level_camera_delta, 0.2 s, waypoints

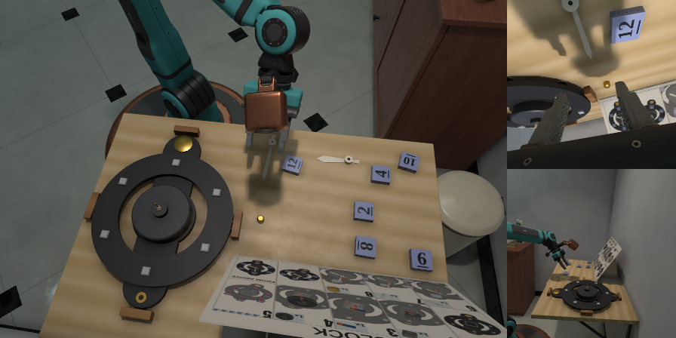R 7 646 408, -15 81 -56, 96 -1 -27, 58. Base. Camera 741, -2 88 47, 100 3 0

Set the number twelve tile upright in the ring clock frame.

R553520519501507500500 B500500500
